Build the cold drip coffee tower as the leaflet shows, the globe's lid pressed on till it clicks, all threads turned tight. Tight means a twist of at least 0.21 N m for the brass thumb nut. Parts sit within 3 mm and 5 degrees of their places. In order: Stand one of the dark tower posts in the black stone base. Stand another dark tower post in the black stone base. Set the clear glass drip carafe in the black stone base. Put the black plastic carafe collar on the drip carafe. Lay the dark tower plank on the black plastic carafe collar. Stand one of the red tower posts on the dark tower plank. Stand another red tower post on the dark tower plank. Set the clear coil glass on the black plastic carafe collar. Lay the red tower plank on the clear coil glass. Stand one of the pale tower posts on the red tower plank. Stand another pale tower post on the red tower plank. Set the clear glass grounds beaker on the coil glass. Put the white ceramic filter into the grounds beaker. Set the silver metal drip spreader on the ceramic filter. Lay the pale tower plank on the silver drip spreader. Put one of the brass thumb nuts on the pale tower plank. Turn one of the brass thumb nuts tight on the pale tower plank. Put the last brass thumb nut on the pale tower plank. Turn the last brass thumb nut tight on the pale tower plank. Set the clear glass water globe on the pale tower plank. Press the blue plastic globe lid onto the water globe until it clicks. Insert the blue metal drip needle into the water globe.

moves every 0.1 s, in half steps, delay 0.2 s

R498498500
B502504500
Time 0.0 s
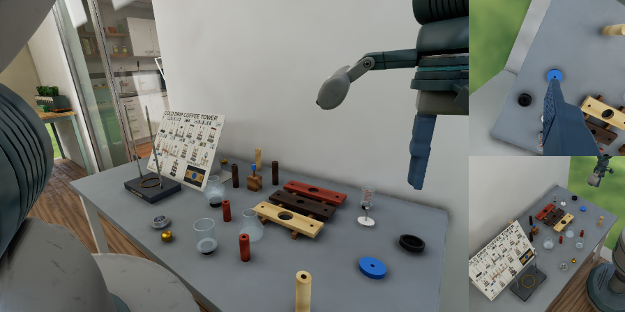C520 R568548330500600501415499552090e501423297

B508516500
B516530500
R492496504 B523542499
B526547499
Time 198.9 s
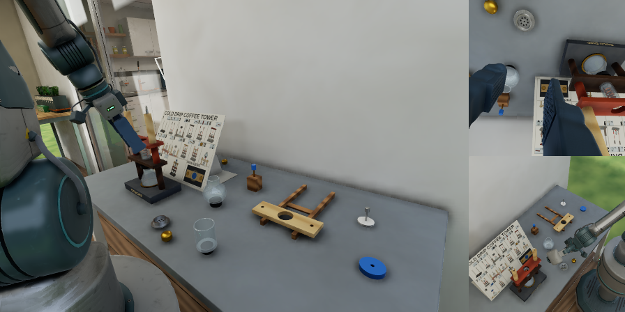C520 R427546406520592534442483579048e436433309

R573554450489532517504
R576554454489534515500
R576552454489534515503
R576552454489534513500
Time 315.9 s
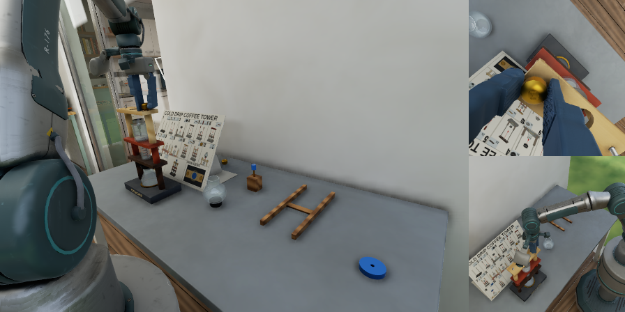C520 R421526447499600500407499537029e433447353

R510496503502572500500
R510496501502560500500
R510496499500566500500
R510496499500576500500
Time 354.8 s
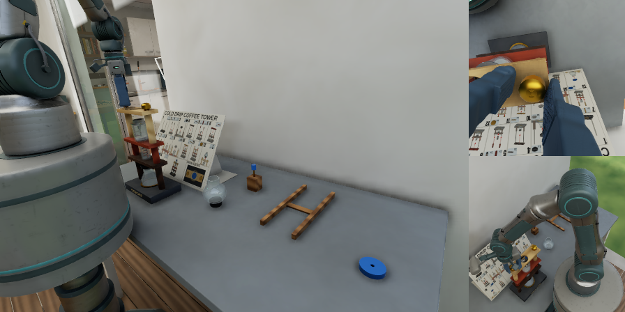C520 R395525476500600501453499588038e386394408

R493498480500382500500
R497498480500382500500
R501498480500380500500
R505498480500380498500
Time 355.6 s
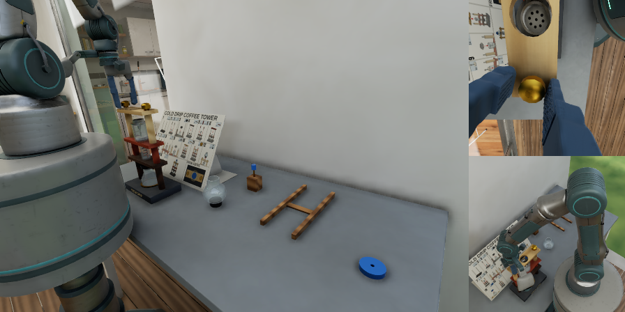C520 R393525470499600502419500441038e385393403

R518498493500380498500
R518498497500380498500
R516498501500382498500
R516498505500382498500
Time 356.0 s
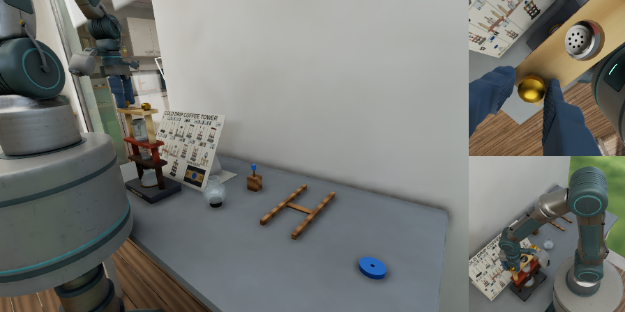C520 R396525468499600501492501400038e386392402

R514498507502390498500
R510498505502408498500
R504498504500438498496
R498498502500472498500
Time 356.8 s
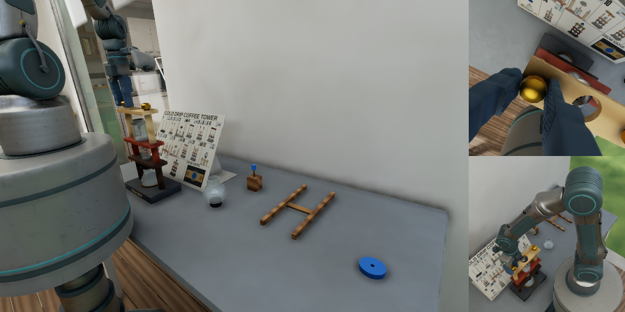C520 R400525471499600501586501449031e387393405

hold
R500498498500500500500
R498498496500514500500
R496498494500542500500
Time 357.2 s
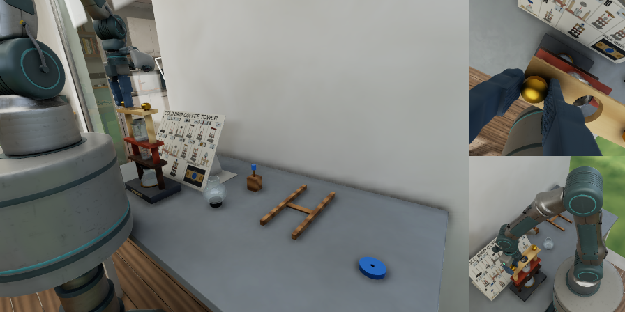C520 R400525471499600501586501448029e387393405

R493498490500574502500
R489498491500600502500
R487498491500612502500
R486498495500618502500
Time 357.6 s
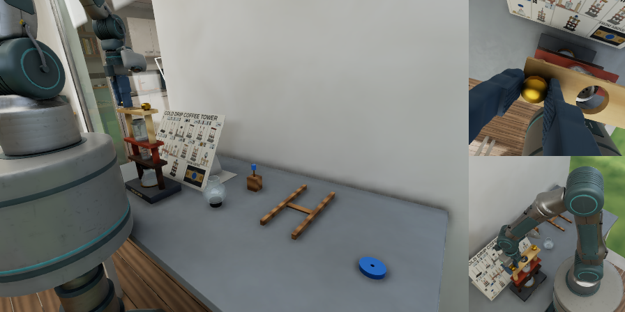C520 R399525470500600501568501427029e386393404

R486498497500618504500
R486498501500618504500
R488498503502620504500
R488498507502620502500
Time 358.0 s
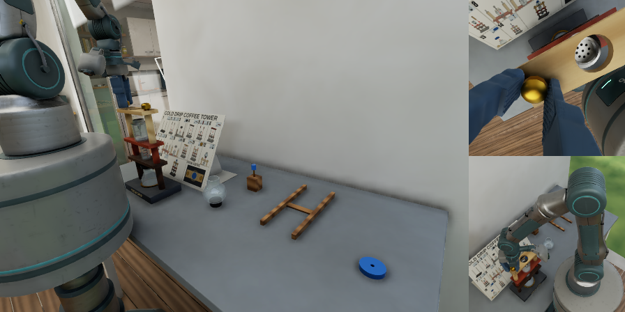C520 R396526469500600501492501400029e385393403

R490498509502620502500
R495498510502618502500
R497496510502618504500
R501496512502618504500
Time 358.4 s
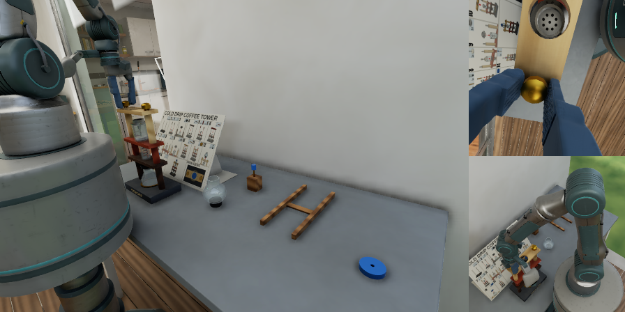C520 R394526471500600501419500441029e385393404

R503498512502620502500
R507496510502620502500
R509496510502620502500
R510496507502618502500
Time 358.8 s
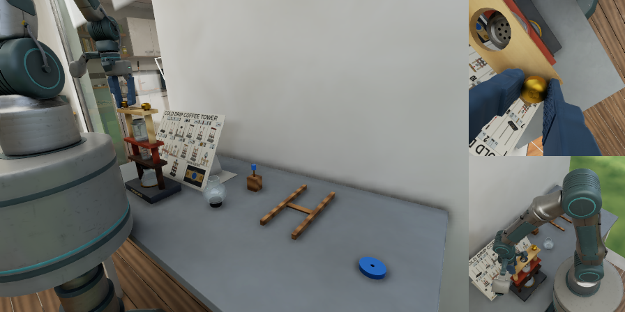C520 R393526474500600501402500522029e385393407

R512498505502618502500
R514498501502620502500
R516498499502620502500
R516498495502620500500
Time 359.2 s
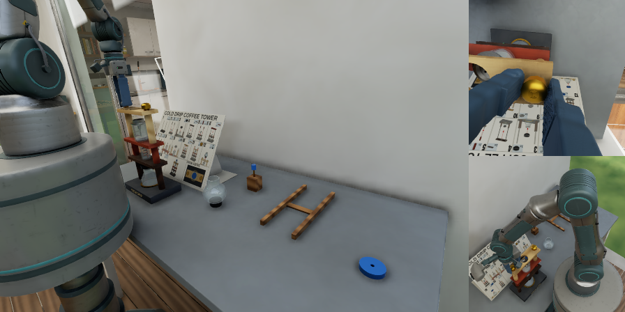C520 R395526476499600500452499588029e386394409

R514498493502618500500
R513498489500618500500
R511498487500618500500
R509498485500620500500
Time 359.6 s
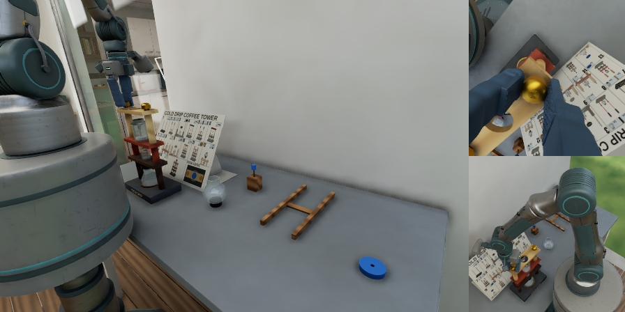C520 R398526476499600501535500594029e387394409

R507498486500610500500
R503498486498590500500
R501498490498560500500
R500498494498528500500
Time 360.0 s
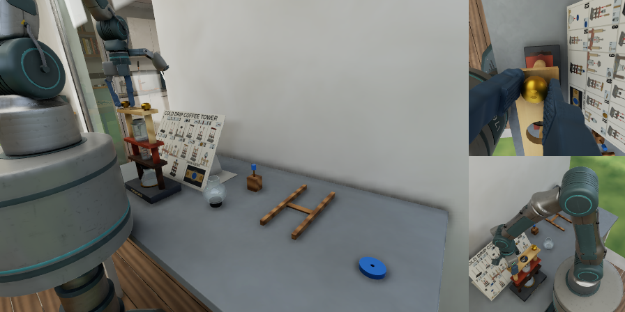C520 R400526474499600502593500537029e387393407

hold
hold
R500498496500500500510
R500498496500500500509
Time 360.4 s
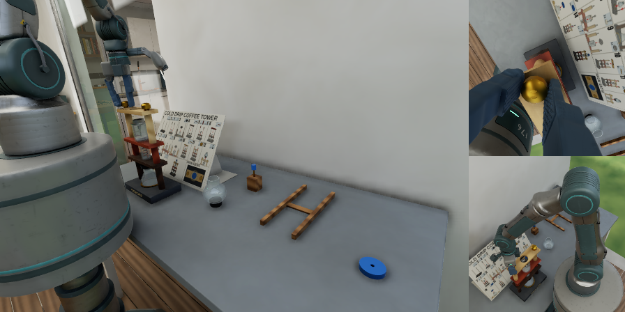C520 R400526473500600501599500510029e387393407

hold
hold
R498498498500496500500
R500498502500472500500
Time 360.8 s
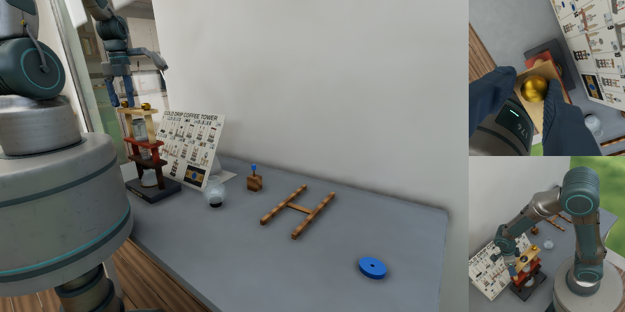C520 R400526473500600501599500510038e387393407

R502498508500442500500
R499498512500412500500
R495496514502392500500
R489496511502382500500
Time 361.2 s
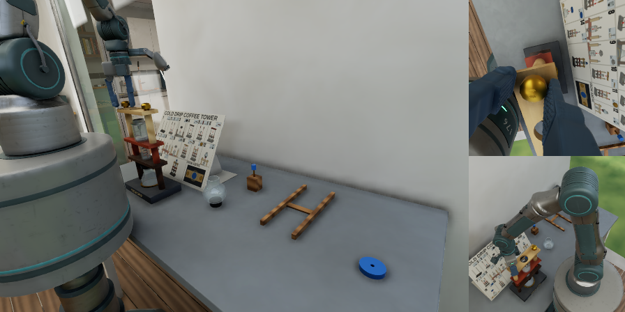C520 R401526474499600501593500537038e387394408

R484498507502380500500
R484498505502382498500
R484498503502382498500
R482498499500382500500
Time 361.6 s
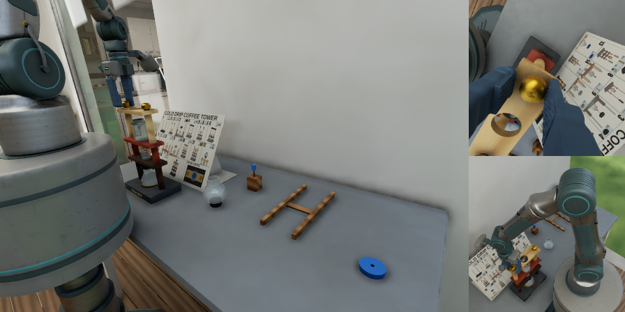C520 R398526477499600501534499594038e387394409

R482498493500382500500
R483498489500382500500
R487498485500380500500
R489498485500380500500
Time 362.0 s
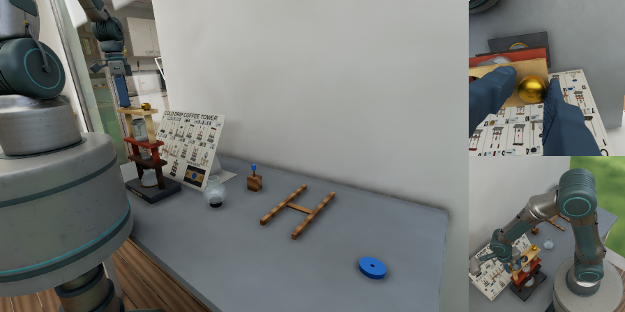C520 R395526477500600501452499588038e386394409

R493496482500382500500
R495496480500382500500
R499498480500382500500
R503500480500382498500
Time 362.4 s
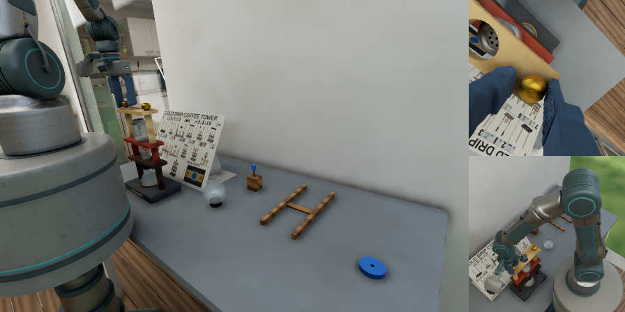C520 R393525474499600502402499521038e385393406

R507498482500380498500
R509498482500380498500
R513498485498382498500
R515498489498382498500
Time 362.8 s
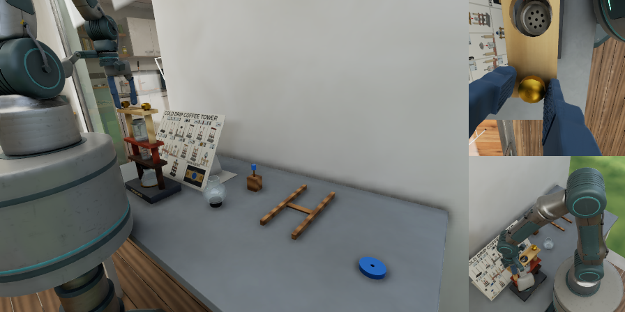C520 R393526470499600502420500440038e385393403

R518498493500380498500
R518498495500380498500
R518498497500382498500
R516498503500382498500
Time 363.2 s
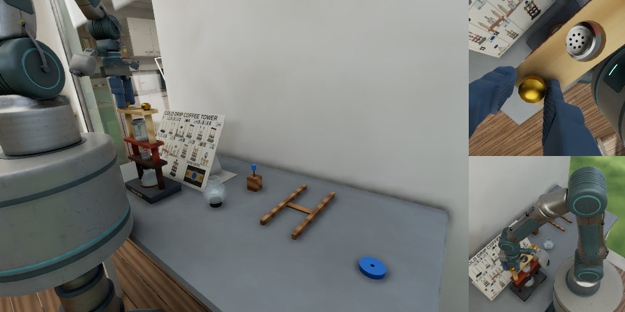C520 R397526468499600502493501400038e386392402

R514498507500384498500
R510498507502400498500
R506498506502422498496
R502498502500456498500
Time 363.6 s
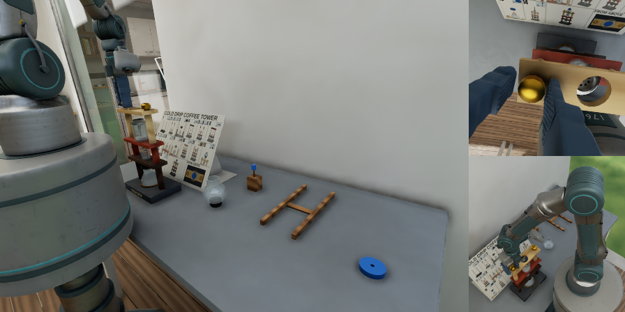C520 R400526470499600501569502428038e386393404

R498498502500484498493
hold
R498498500502500500489
hold
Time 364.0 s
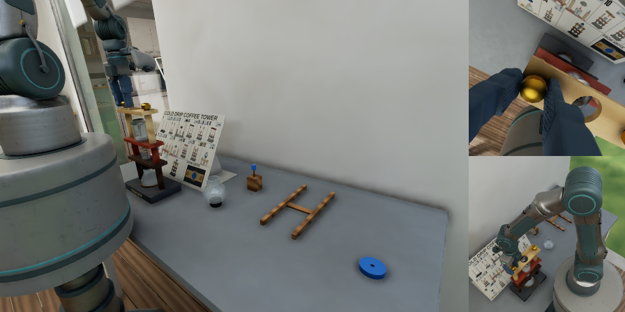C520 R400526471499600501586501449031e387393405

hold
hold
R498498496500506502500
R498498494500530502500
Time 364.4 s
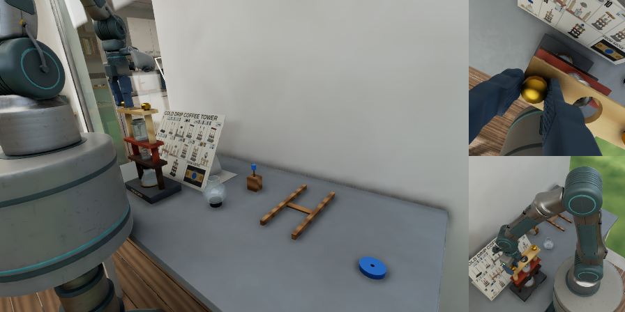C520 R400526471500600501586501450029e387393405

R496498492500558502500
R491498490500588502500
R489498491500608502500
R488498493500616502500
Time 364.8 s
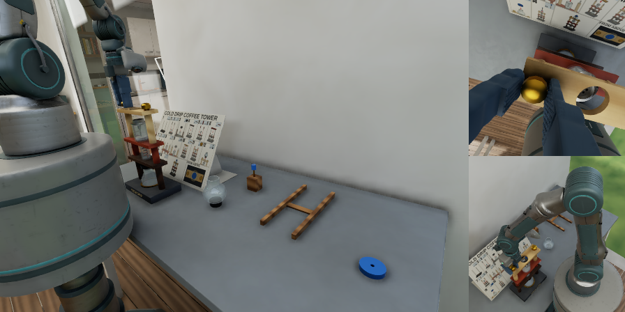C520 R399526470500600501569501427029e386393405

R486498495500618502500
R486498499502618502500
R486498501502620504500
R488496505502620504500
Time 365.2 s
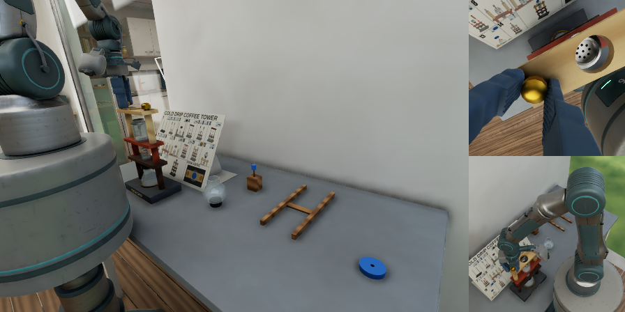C520 R396526469500600501492501400029e386393404

R490498507502618502500
R492496508502618502500
R495496510502620502500
R499496512502620502500
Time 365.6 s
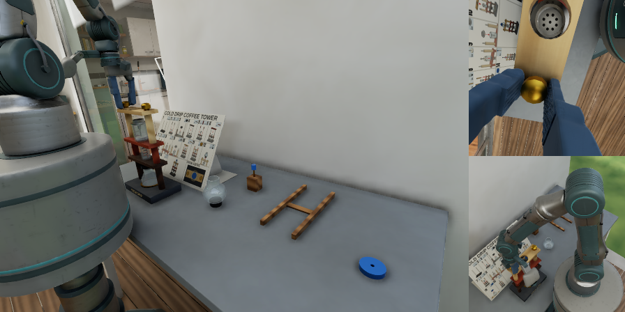C520 R394526471500600500420500440029e385393404

R501496512502618502500
R505496512502618502500
R507496510502620502500
R511496509502620502500
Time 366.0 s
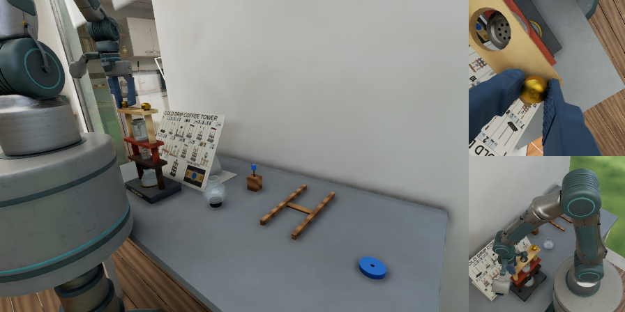C520 R393526474500600500402500521029e385393407

R512496507502618502500
R514496503504618502500
R514496501502620500500
R516496497502620500500
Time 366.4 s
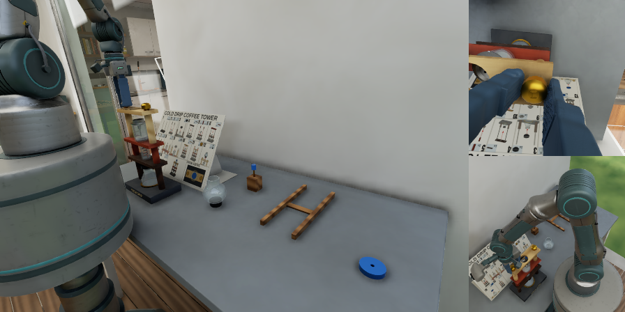C520 R395526476499600500452500587029e386394409

R516496495502620500500
R514498491500618500500
R513498489500618500500
R511498485500618500500
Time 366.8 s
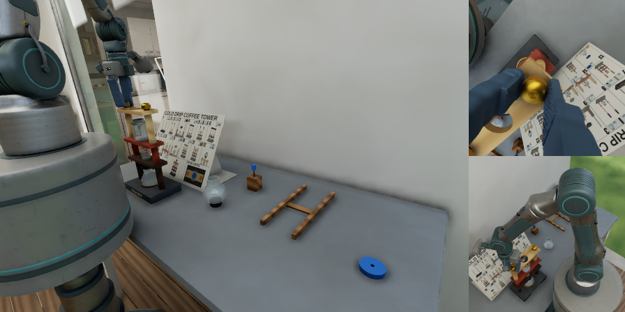C520 R398526476499600501535500594029e387394409

R507498484500616500500
R505498486498600500500
R501498488498578500500
R500498492498544500500
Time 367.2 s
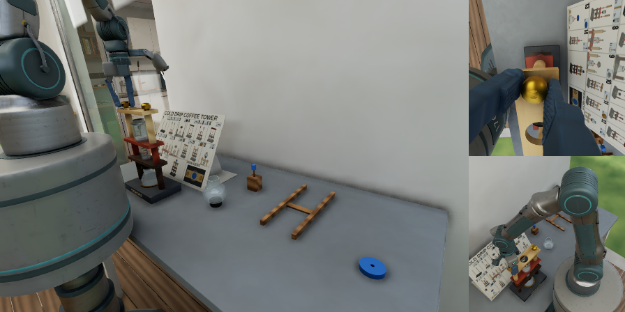C520 R400526474499600502593500537029e387394408

R500498494
hold
hold
R500498496500500502510
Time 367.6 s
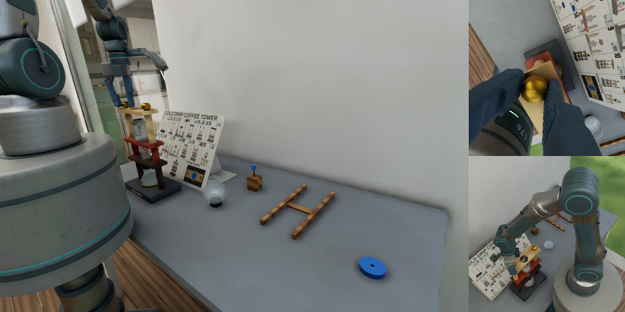C520 R400526473500600501599500511029e387393407

R500498496500500502509
R500498496500500500500
hold
R500496500500484500500
R502496506500458500500
